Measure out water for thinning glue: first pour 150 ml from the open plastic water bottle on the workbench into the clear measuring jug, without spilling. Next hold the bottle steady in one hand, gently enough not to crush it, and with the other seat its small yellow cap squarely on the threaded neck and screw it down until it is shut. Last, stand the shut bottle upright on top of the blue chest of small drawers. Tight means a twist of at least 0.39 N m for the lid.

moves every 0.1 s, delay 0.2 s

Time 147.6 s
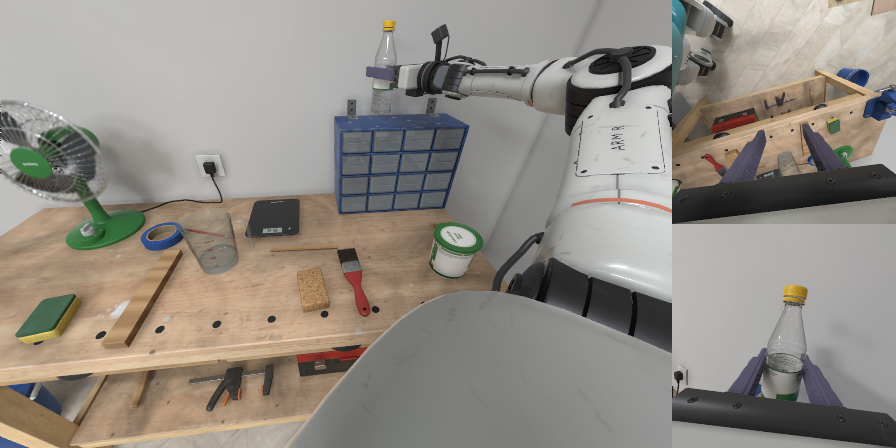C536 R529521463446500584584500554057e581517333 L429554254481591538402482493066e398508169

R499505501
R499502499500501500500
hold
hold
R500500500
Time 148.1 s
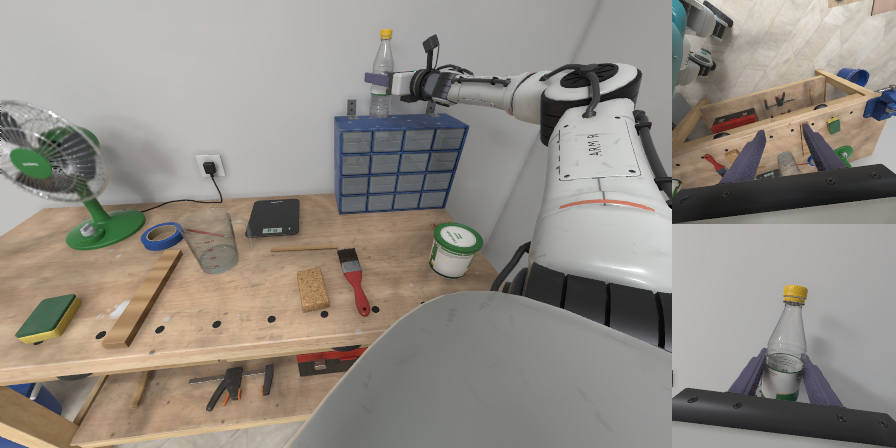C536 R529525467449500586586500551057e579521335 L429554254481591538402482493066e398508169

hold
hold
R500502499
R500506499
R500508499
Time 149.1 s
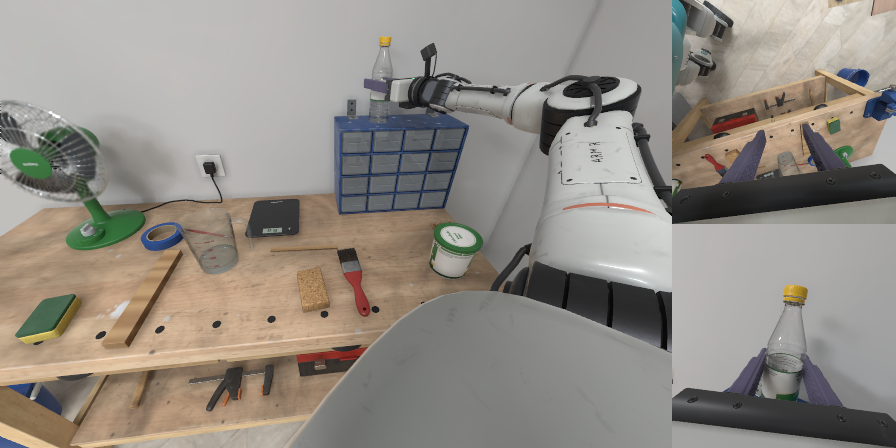C536 R528529467449500586586500551057e581524336 L429554254481591538402482493066e398508169

hold
hold
hold
hold
hold
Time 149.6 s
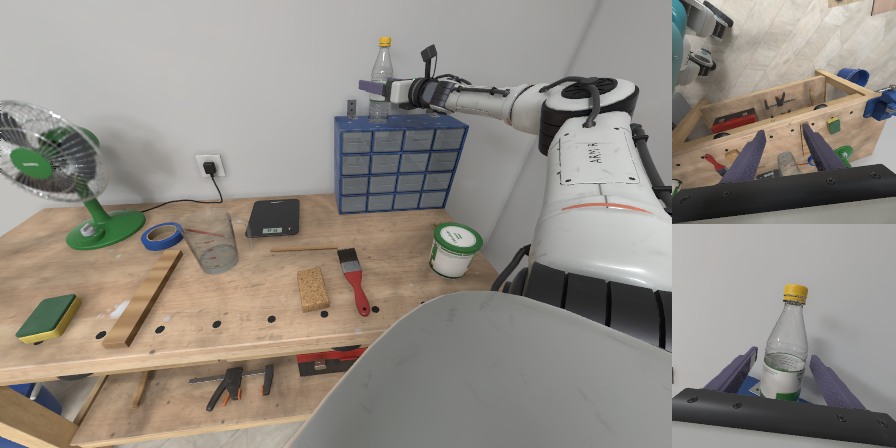C536 R528529467449500586586500551094e581524336 L429554254481591538402482493066e398508169

R503500497500500500510
R505500492500500500516
R507499487
R509499484
R510500481
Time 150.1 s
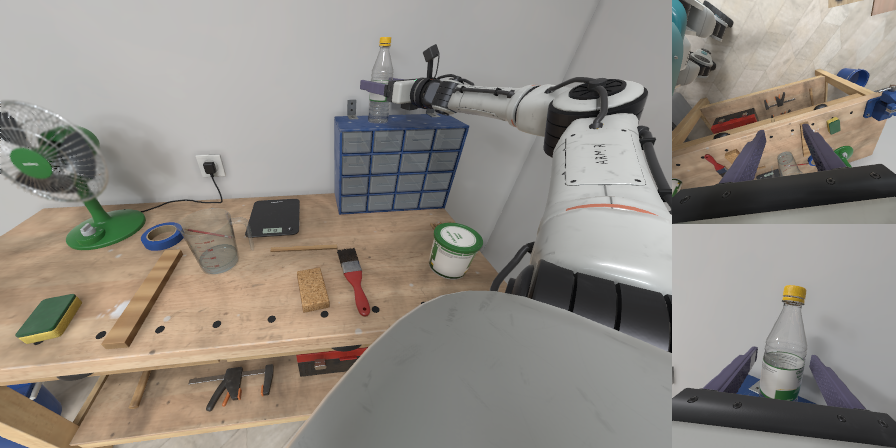C536 R530529465449500586586500551094e583525334 L429554254481591538402482493066e398508169

R512499478e520494481
R514497475e520490478
R517496472e522491475
R520496468e524492470
R520497469
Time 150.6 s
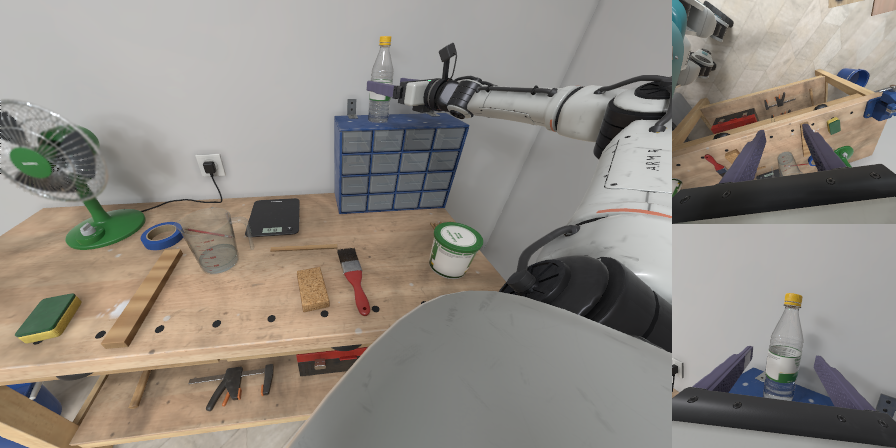C536 R536528454449500586586500551110e594523325 L429554254481591537402483493066e398508169

R516497475
R510498484
R504499492
hold
hold
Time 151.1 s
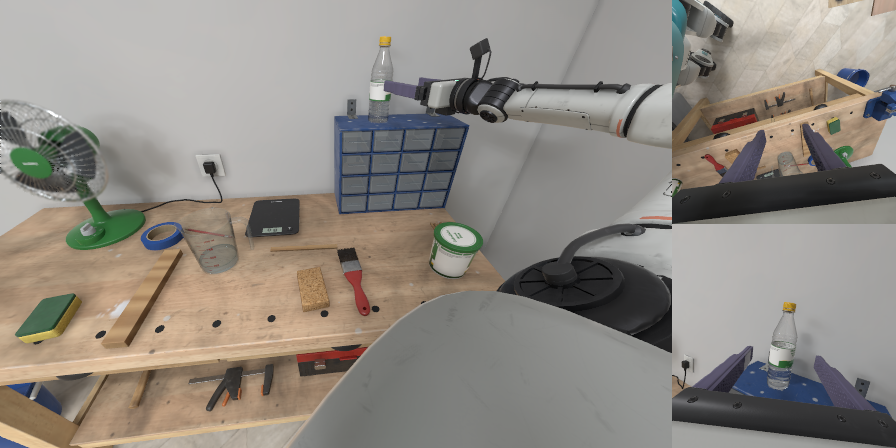C536 R545526440449500586586500551110e605520311 L429554254481591538402482493066e398508169

R500499500
hold
hold
hold
hold
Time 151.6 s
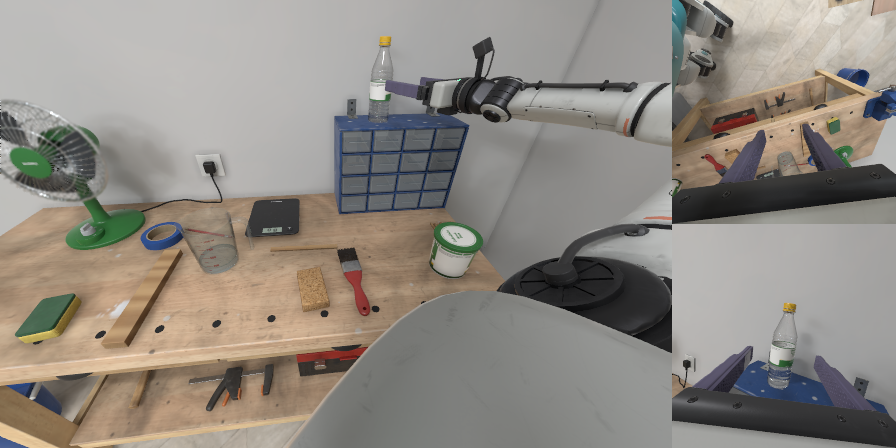C536 R545526439449500586586500551110e605520310 L429554254481591538402482493066e398508169

hold
hold
hold
hold
hold
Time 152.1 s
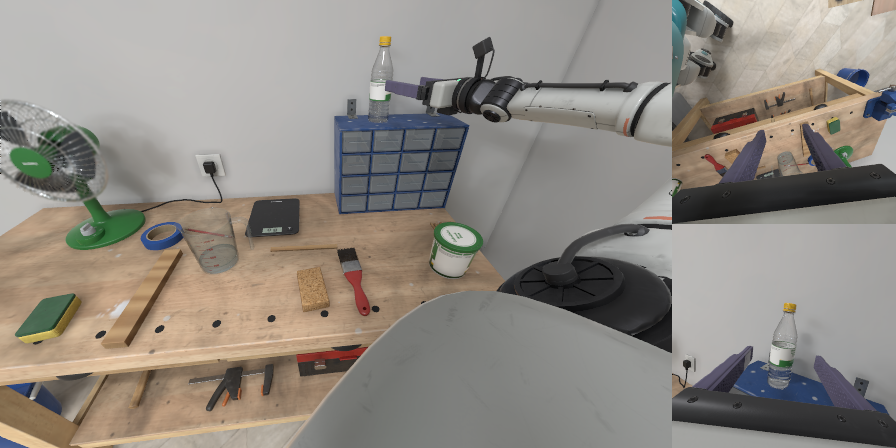C536 R545526439449500586586500551110e605520310 L429554254481591538402482493066e398508169

hold
hold
hold
hold
hold
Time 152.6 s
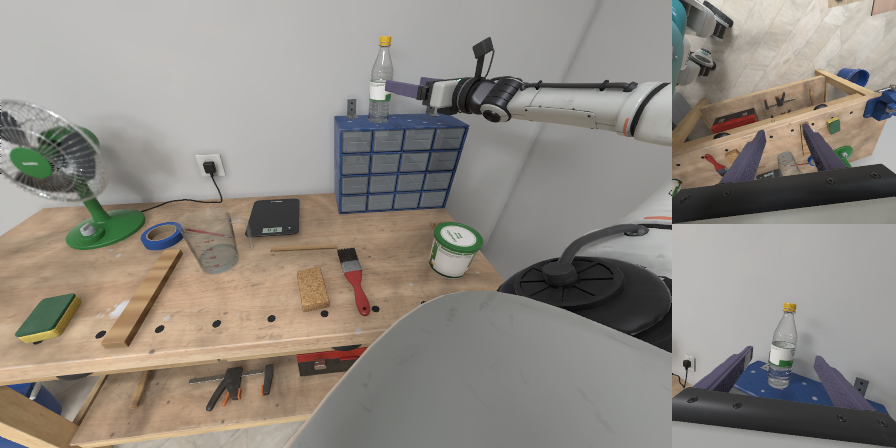C536 R545526439449500586586500551110e605520310 L429554254481591538402482493066e398508169

hold
hold
hold
hold
hold
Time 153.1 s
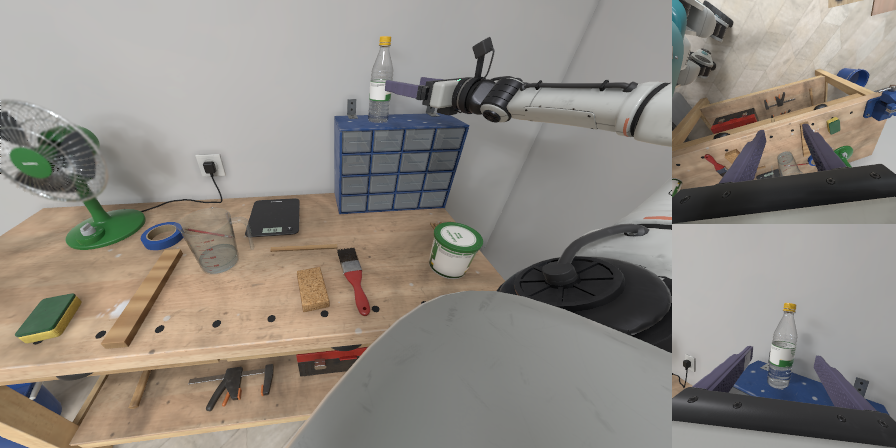C536 R545526439449500586586500551110e605520310 L429554254481591538402482493066e398508169

done
